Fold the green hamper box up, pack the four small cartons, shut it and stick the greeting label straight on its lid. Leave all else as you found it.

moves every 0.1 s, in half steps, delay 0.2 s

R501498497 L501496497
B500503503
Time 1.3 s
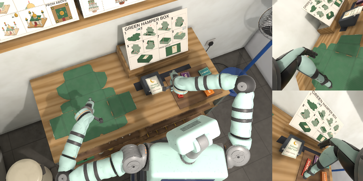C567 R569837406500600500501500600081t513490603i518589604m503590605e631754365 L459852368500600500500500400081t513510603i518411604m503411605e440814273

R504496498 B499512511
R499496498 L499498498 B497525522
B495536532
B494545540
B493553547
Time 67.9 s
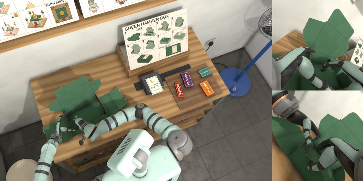C567 R439882355488598513434483573052t512507605i518571605m503572605e527848366 L428878359584520550553483417081t513525594i518397596m505397597e401852247

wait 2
Lm476499496
Rt502506500
hold
L501516497
R500500504 L503516496491498491500
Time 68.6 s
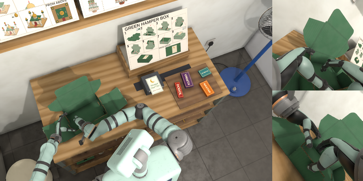C567 R439882355488598513434483573052t512507605i518571605m503572605e527848366 L428878359584520550553483417081t513525594i518397596m505397597e398846248

R499500507 L506516493492496493500m476499497
L507516492
R499500503 L506518493495500494500
L502522495504506498500e526544490
Rt501505499 L500528496511510504500e542568487
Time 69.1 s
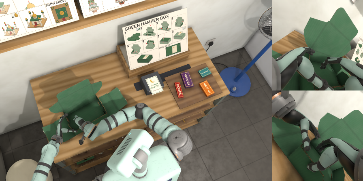C567 R439882356488598513434483573052t513507605i518571605m503572605e527848366 L429879357583520552555484418081t513525594i518397596m504397597e398847247

L498532496514506507500m479497495e552570489
L501532497516502506500e555566490
L504532498513498505500m481498496e555560494
Rt500504500 L504530500508494503500e544544495
R502494499t500503500 L504522503500490496500t500501500i500502501m494501500e524520495
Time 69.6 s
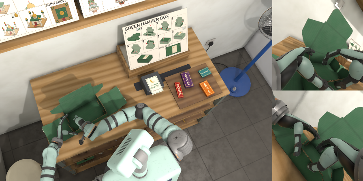C567 R439882356488598513434482573050t514509604i518571605m503572605e527848366 L429883356583520552551507414081t513525594i518397596m501395596e410863243

R510482498499500498500 L504518505494488492500t500497502i500504502m500505502e506504495
R527458496496500495500t500502501 Li500505502m500506502
R546450505492500497500t499501501 Lt499496502i500504502m497505502
R569466534487500506500t499497500e569504545
R584484558481500511500e605506555
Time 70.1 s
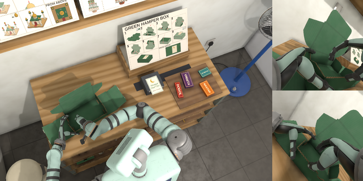C567 R443876355490599511434485573048t514511604i518571605m503572605e528848368 L430886357579520558557512419081t514525595i518401598m510395596e417870241

R589490567478500515500e619506548 L503504501
R589492567478500515500t500498500e626502538
R589494567478500515500t500499500 Lt499500500i499499500
R587494568480500514500 Lt500501500
R586494566479502512500 Lt500501499i499498499
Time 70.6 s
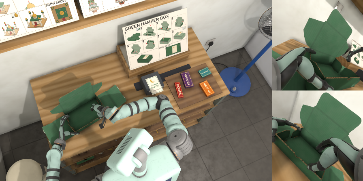C567 R465872371478597493435490576052t513507604i518571605m503572605e556849380 L430886357579520558557511419081t513522596i518403599m510395596e417870241

R583500569478502510500
R575512575480504505500 Lt500501499
R568520579482506500500
R566522580483506497500
R566522580483506497500
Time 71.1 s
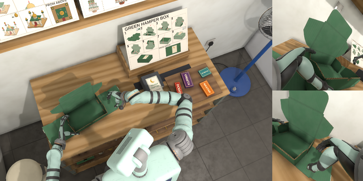C567 R487873390469592476438500578052t513507604i518571605m503572605e587845381 L430885357579520558557511419081t512524595i518402598m510395595e417870241

R565526578483506497500
R558534568484504499500 Lt500501499
R543556544482498504500
R525572521480494509500
R510570507483496515500 Lt500498502
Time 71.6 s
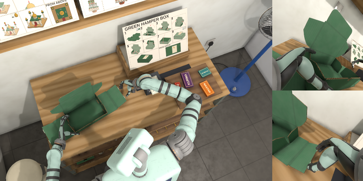C567 R504882410469587462441514579052t513507604i518571605m503572605e599840379 L430886357579520558557511419081t512526594i518402598m510395595e417870241

R500554500489500514500 Lt500494504i499502501m493505503
R498528496 Lt500493504m493506503
R499506498499500503500
R499498498 Lt500496502
Lt500499501i500499500m493505503
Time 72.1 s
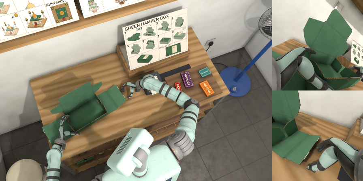C567 R506896411462578451437517576052t513507604i518571605m503572605e598849374 L430886357579520558557511419081t513523596i518403599m510395596e417870241

R489498501499500503500 Lt500501500m493504503
R460500505494496507500 Lt500501499i500498499
R448496507497490512500 Lt500501499
R462484500509486520500 Lm493505502
R481476493519484522500 Li500498499
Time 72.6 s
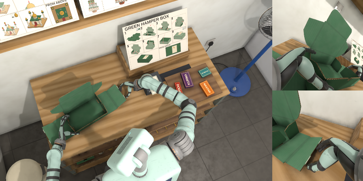C567 R500896412460575448434516574052t513507604i517571605m503572605e594851375 L430886357579520558557511419081t513522596i518402599m511394596e417870241

R489478490524484522500 Lt499501499
R489482490524484522500
R487482491523482520500
R488482492525482519500i501500500
R488484492525484521500 Lt500497502i499500500
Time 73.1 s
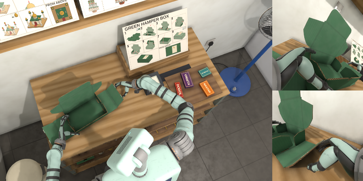C567 R495890411452576456422486561052t513507604i517572605m503572605e591858371 L430886357579520558557511419081t512526593i519402598m511394595e417870241

R488484492525484521500 Lt501494504i499502501m493506504
R485484492526484519500
R485484492527484516500 Lt500496502i499501500m493506503
R485484492529486515500 Lt500498501i500499499
R483484492530486512500 Li500498499m492505502
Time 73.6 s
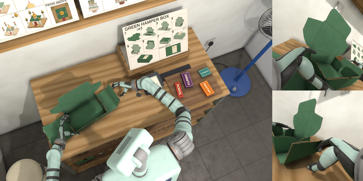C567 R491887410444576466419460544052t513507604i518571605m503572605e589863368 L430886357579520558557511419081t513524595i518403599m511394596e417870241

R483486492531486510500 Lt500501499
R486484493532486507500
R486484493533486505500i501502500 Li500498499
R484484494534486502500
R484484494534486502500 Lt501501499
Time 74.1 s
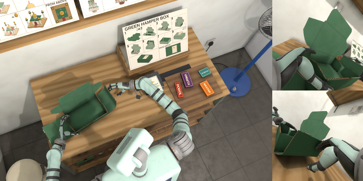C567 R487883409440578482420443518051t513507604i518571605m503572605e585867365 L430886357579520558557511419081t512523596i518402599m511394595e417870241

R481484493532486503500
R481484493531484501500
R483484492533484500500i500503500 Lt501499501
R480484490531484501500i501506501 Lt501496503i499501500m493505503
R477486489531484501500i502509501 Lt501493504i499502501m493506503
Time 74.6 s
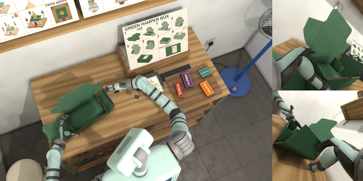C567 R483879408440580499420441488050t513507604i517567605m503572605e581867366 L430886357579520558557511418081t512527593i519402598m511394595e417870241

R474486488532484503500i502511501 Li499502501
R470486483533484505500i503513500 Lt501495503
R465486477534488506500i503515500 Lt501497502i500499500
R462488471532494507500i504516499m501502500 Lt501498501
R461492463527504512500i504518499m502504500 Lt502498501i500498499m492505503
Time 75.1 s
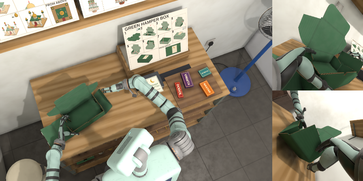C567 R477875407436576515426446460047t513507604i516564605m502569605e577867367 L429886356579520558557511418081t511524595i518404599m511394595e417869241

R454500458524506513500i504522499m502508501 Lt502500500
R504500505495496494500t500504500i505523500m502507501 L500498500500500500500
Ri506516499m501501501 L496498500
Ri503503500m500496500
R504498498500500500500i502499500
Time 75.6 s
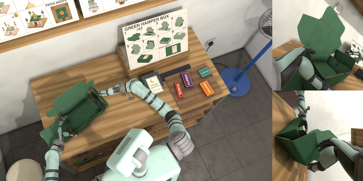C567 R474872405434571524428448454054t513509604i519579605m504571605e575870364 L428885355579521558556513418081t512523595i518402598m508396597e417869240

Ri500495501
Ri499493501
Ri499493501 Li500499500
Ri498493500 Lt500501500
Ri498494500
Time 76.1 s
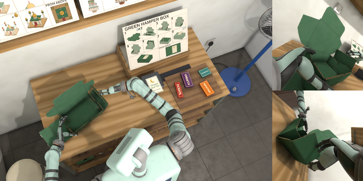C567 R474872405434571524428448454048t513511604i520575606m504568605e576868366 L428885355579521558557512419081t512523595i518402598m508396597e417869240

R500498500
Ri499498500
hold
Lt501500499
Le486488504
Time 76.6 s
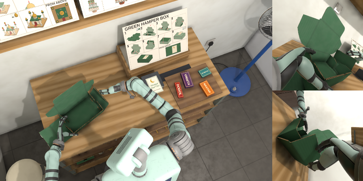C567 R474872405434571524428448454044t513511604i518567606m504568605e576868366 L428885355579521558557512419081t512524595i518401598m508396597e417869240

Le476480505
Le474478506
Le477480508
Ri501501499 Lt501498502
Lt501497502
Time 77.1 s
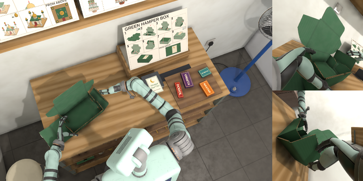C567 R474872405434571524428448454043t513511604i517566606m504568605e576868366 L428885355579521558557512419081t512526593i518401598m508396596e413866240

hold
R502498499i500502500
Lt500499501
Ri500502501
Le492492506
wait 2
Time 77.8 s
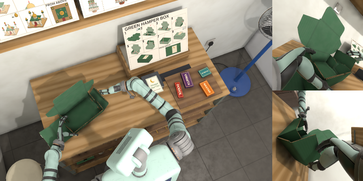C567 R474873406434571524428448454044t513511604i518567605m504568605e576868366 L428885355579521558557512419081t512525594i518401598m508396596e412865240

Lt501500500
Ri500501500
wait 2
R511500508t500496500i500506500m500504500 L502504499
R522502519 L502506499
R532498527i500506500 L503506501
R536490530 L503508501
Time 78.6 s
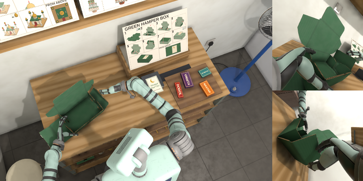C567 R475873406434571524428448454046t513511604i518569605m504569605e576868366 L428885355579521558557513419081t513525595i518401598m508396596e411864240

R527470525
R513450514
R482438491505506502500i500499500
R450436468511512504500i500497500
R432450452511510504500
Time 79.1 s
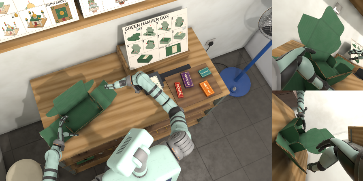C567 R482867413434571524428448454053t513508604i518575605m504572605e580864369 L428886355579521558556513419081t514525595i518401598m510395596e412865241

R426466446510508502500e453508498
R424478441507506501500e443512491
R421486440504504500500e438512489
R421490440504504500500e432510486
R421490440506504499500e428510478
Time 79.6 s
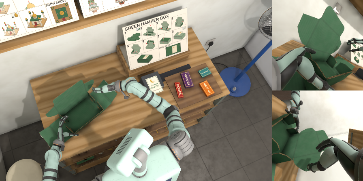C567 R464856400435567535425451456052t513507604i518572605m504572605e570865370 L428886355579521558556513418081t514525595i519401598m510395596e412865241

R422498441506502499500e426508473
R420508442506500499500e429504471
R418512443e439490487
R422510450504502498500e447472505
R434504482e459454526
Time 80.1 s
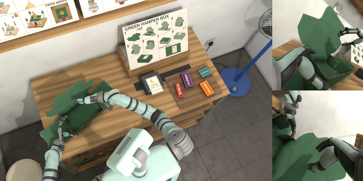C567 R441855384436566540424454455052t513507604i518572605m504572605e550867364 L428886355579521558556513419081t514525595i519401598m510395596e412865241

R449494517e468438541
R459494539e475436540
R464500546e473444528
R467506544e472454515
R470508540e471460509
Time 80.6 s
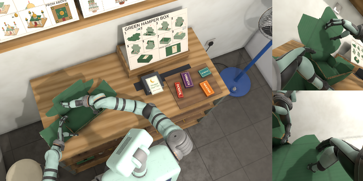C567 R423856382437565542423455455052t513507604i518572605m504572605e539854370 L428886355579521558556513419081t514525595i519401598m510395596e412865241

R477508531500500500500e476470505
R484508523m499500500
R493504514
R504498503
R521490479m499499500
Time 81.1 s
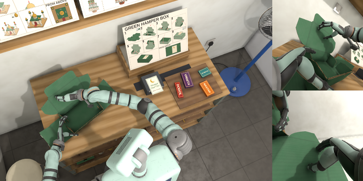C567 R415858391437565542423455454052t513507604i518572605m504572605e532844372 L428886355579521558556514419081t514525595i519401598m510394595e412865241

R541484461
R568486457
R590492465
R597496499496496502500
R593496538492494502500e589498529
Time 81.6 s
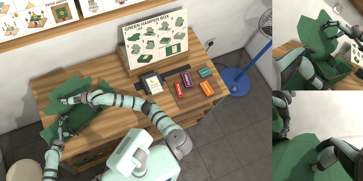C567 R427856384437565542423455455052t513507604i518572605m503571605e545854373 L428886355579521558556513419081t514525595i519401599m510394595e412865241

R589496558491492500500m501500500e586480533
R589496564491490500500e588466536
R590496566490490502500e583466527
R589498567488492503500e571480511
R586504570486494502500e554500497
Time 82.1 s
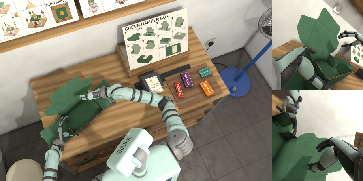C567 R449856394435567535426452453052t513507604i518572605m504571605e565851380 L428886355579521558556513419081t514525595i519401599m510394595e412865241

R582512572483494501500
R580518573483492501500
R574518569484494503500
R546510542490496502500
R517502512
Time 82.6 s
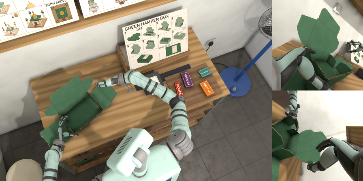C567 R472859413431570521430444455052t513507604i518572605m504571605e579851379 L428886355579521558556513419081t513525595i519401599m510394595e412865241

L500504500
hold
hold
hold
hold
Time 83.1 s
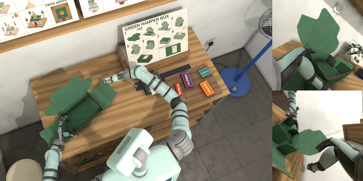C567 R478860418430570517431442457052t513507604i518572605m504571605e580851379 L428886355579521558556513419081t513525595i519401599m510394595e412865241

R502498499
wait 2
R506504504486506493500
R511510510473512488500
R515512513470514488500
R514512511470514488500
R515510513470514488500
